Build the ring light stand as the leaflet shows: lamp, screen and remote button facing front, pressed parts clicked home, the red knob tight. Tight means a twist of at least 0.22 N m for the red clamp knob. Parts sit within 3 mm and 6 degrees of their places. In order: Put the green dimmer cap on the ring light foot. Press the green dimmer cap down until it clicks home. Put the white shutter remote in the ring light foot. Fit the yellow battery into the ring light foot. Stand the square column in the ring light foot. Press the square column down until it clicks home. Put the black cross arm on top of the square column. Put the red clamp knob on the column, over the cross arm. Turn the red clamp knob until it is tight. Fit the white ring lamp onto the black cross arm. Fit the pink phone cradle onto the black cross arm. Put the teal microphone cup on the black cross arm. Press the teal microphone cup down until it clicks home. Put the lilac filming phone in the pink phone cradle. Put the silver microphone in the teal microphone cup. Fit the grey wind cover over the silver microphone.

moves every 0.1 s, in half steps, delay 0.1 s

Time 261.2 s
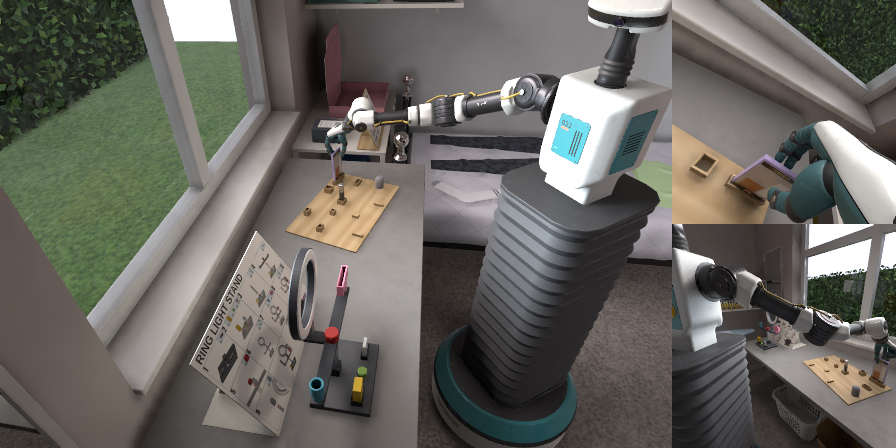C539 R494715636500600500411500545029t514524624i524569625m506569625r490540566l478539559e593658598

Rt502514500i498491500m498489501
Rt502515500
Ri498491500m498488500
Ri499491500m500493499
Rm500494498
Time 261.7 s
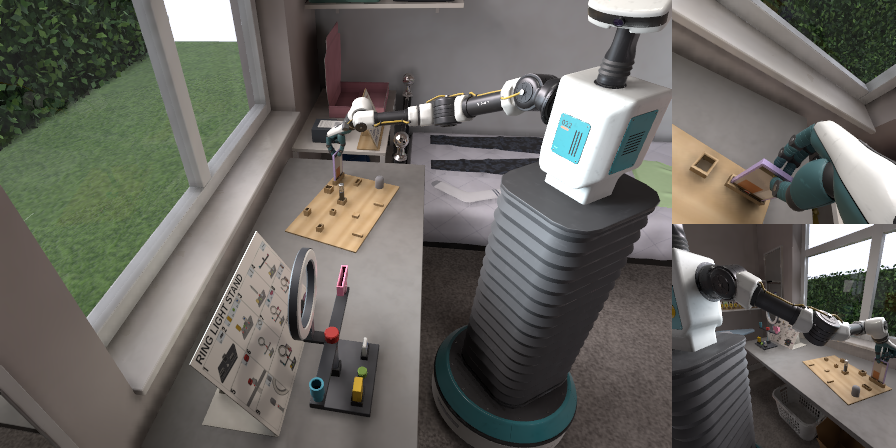C539 R494715636500600500411500545007t516537624i522561625m504559626r490540566l478539559e593658598

Rt499504500m500492497
Rt499506499i499494499m500491496
Rt499510498i499493498m501490496
Rt499513496i499492497m501490495
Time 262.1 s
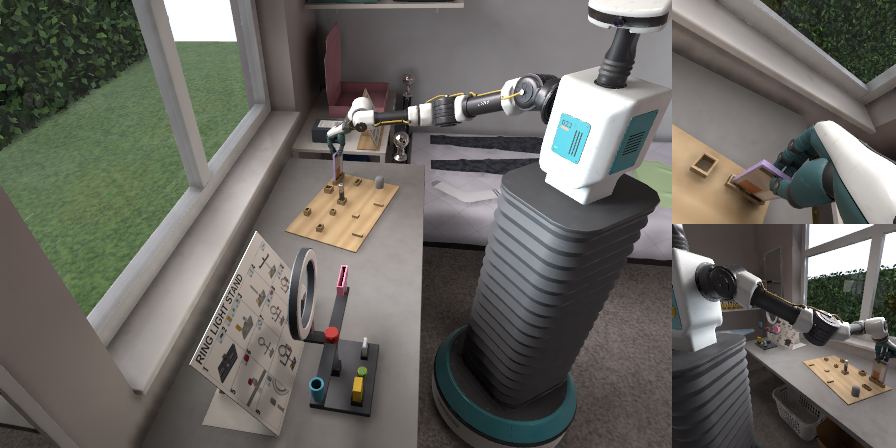C539 R494715636500600500411500545004t516536625i521556626m503555626r490540566l478539559e593658598

Rt499516495
Rt499519493i499494497m501492494
hold
hold
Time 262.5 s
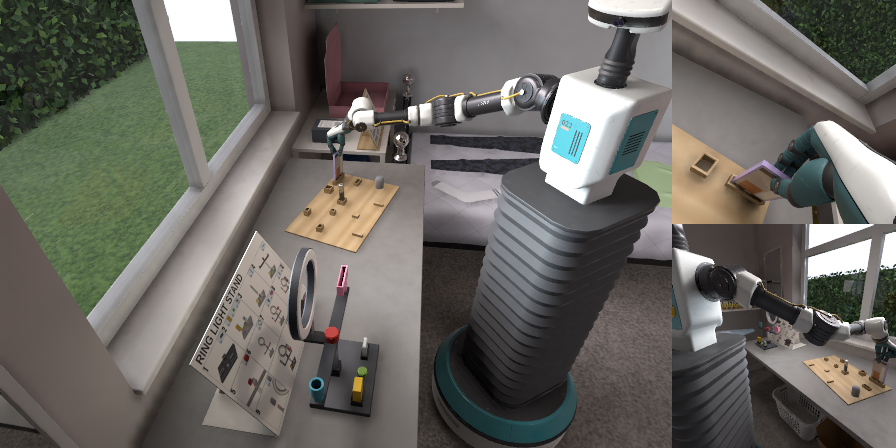C539 R494715636500600500411500545003t515537625i520555626m504555625r490540566l478539559e593658598

hold
R505482496
R505470496
R504462498
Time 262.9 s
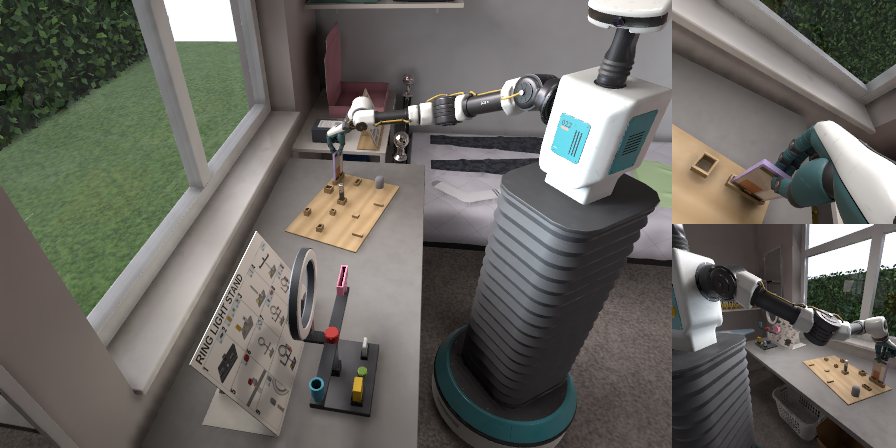C539 R494713636500600500411500545003t515538625i520556626m505555625r490540566l478539559e593658598

R502460497
R502464487
R500468476
R497472453500498500500
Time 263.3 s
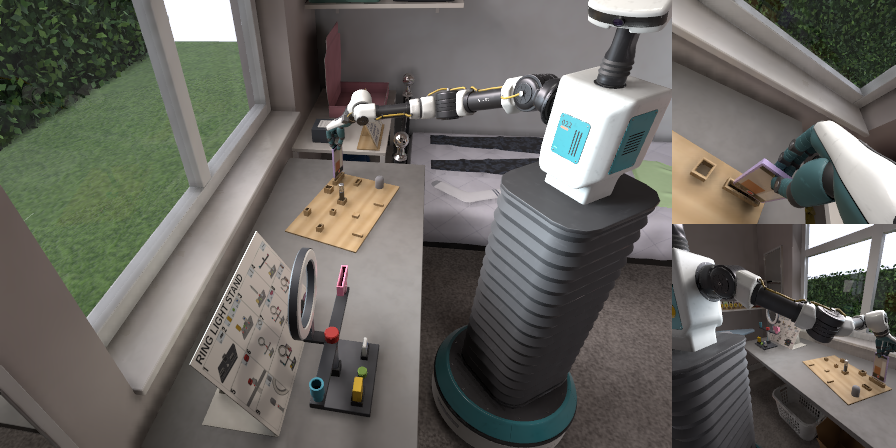C539 R494707634500600500411500545002t515538625i520556626m505555625r490540566l478539559e595654602

R492470433500496500500
R489468413500494500500
R488468400500494500500
R488468397500494500500
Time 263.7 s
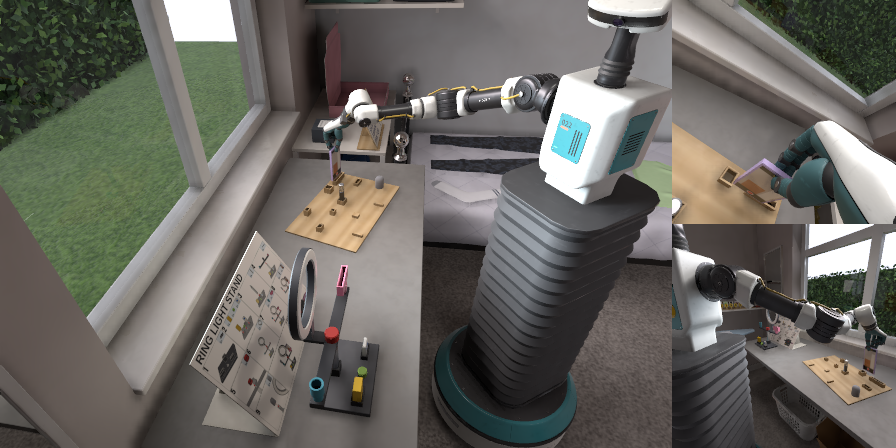C539 R491701619500600500409500542002t515538625i520556626m505555625r490540566l478539559e596654602

R486468396
R488468397498496499500
R489470396498494499500
R493470397501494498500
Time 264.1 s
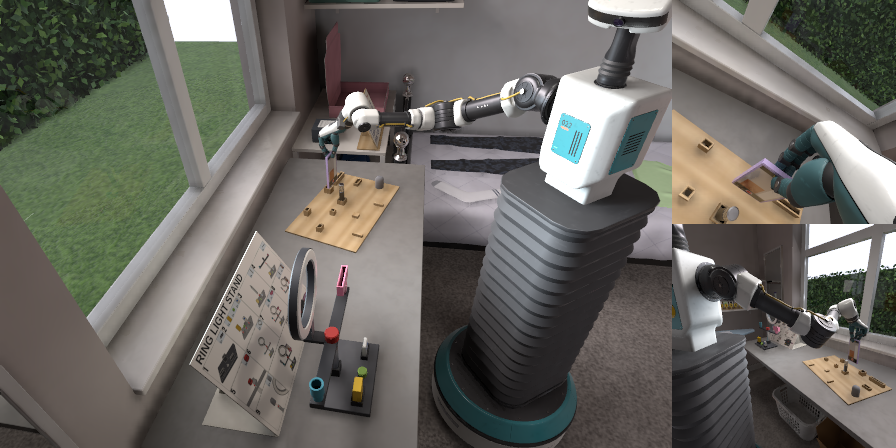C539 R488695597500600500408500539002t515538625i520556626m505555625r490540566l478539559e592662594

R494468395500494500500
R498470397500494500500
R501470397500494500500
R502470398500494500500
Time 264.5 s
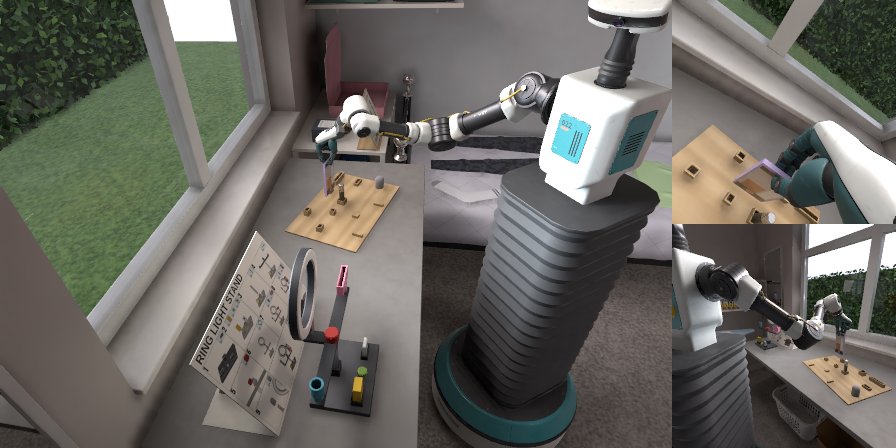C539 R487689572500600500406500534002t515538625i520556626m505555625r490540566l478539559e584672575

R505470397500494500500
R511470397500494500500
R512470398500494500500
R515468397
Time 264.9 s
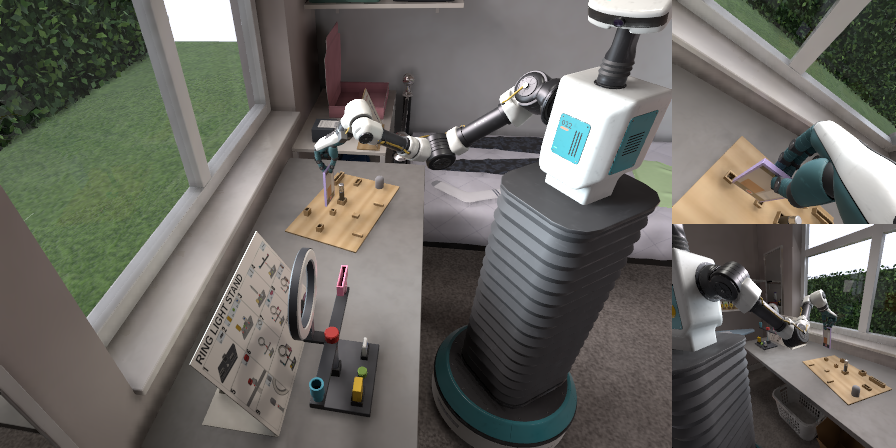C539 R488684553500600500405500531002t515538625i520556626m505555625r490540566l478539559e580676561

R517468398498496499500
R516466403498494499500
R513466411501494498500
R507468421500496500500
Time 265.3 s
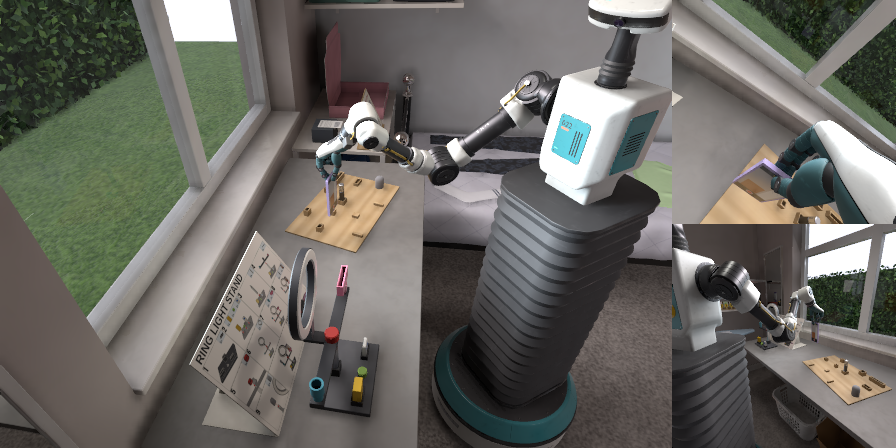C539 R491678531501600499404501527002t515538625i520556626m505555625r490540566l478539559e577677540

R503474438500496500500
R501480454
R500482466500498500500
R500488480
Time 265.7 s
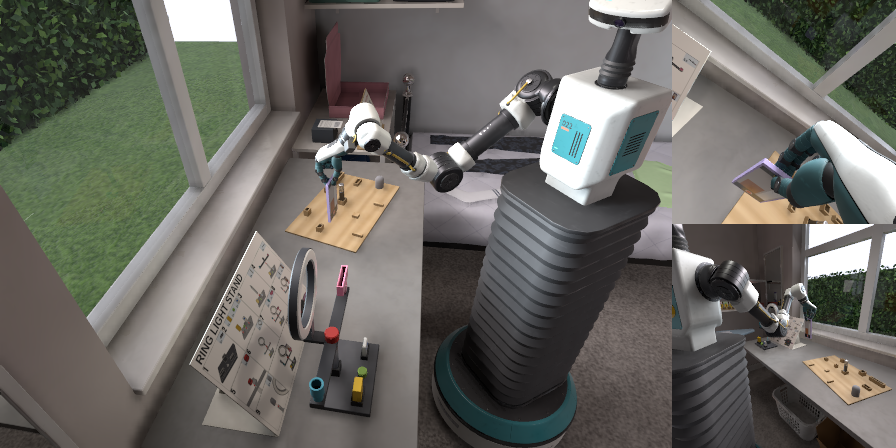C539 R491674519501600500403501525002t515538625i520556626m505555625r490540566l478539559e576674526

hold
hold
hold
hold
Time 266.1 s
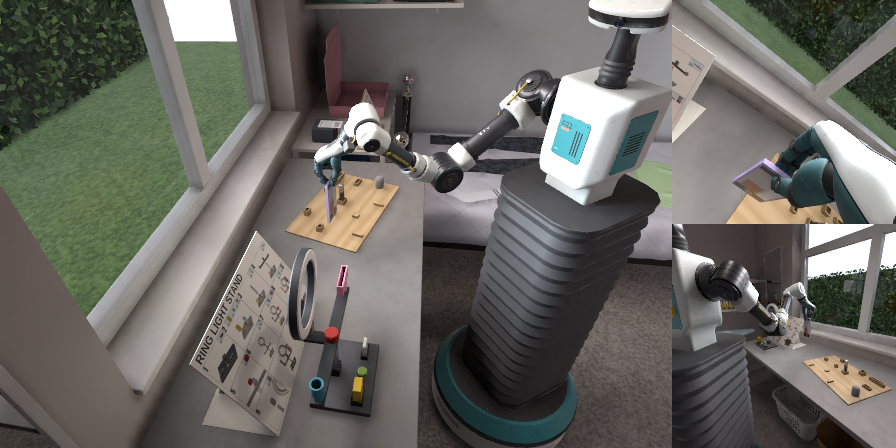C539 R490673517501600500403501525002t515538625i520556626m505555625r490540566l478539559e576673524

R504496498
R503498500
hold
R503496500
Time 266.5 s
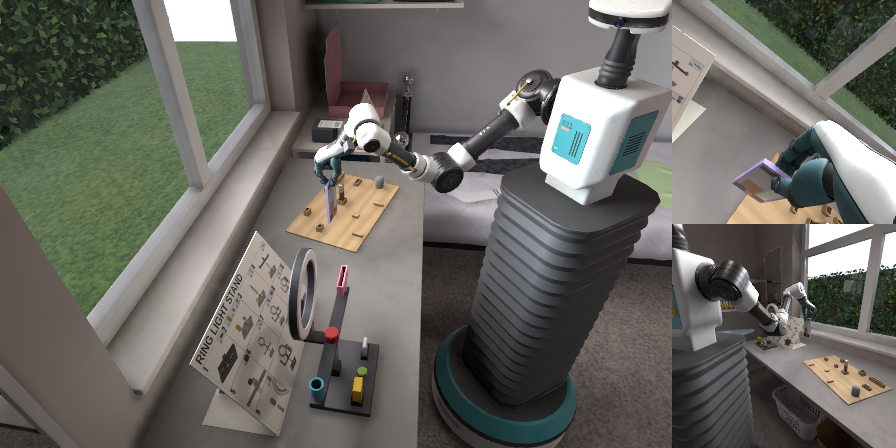C539 R490673518501600500403501525002t515538625i520556626m505555625r490540566l478539559e576673524

hold
hold
B500504500
B501517500
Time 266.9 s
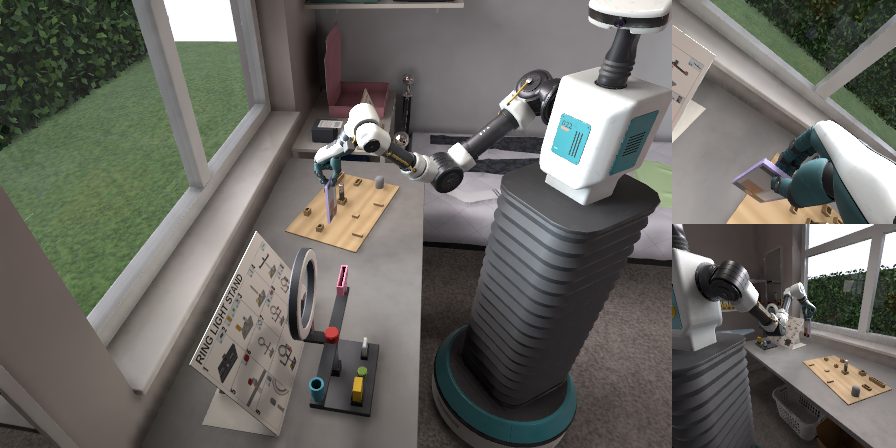C539 R490673518501600500403501525002t515538625i520556626m505555625r490540566l478539559e576673524

B502532500
B503544500
B503547500
B503542500
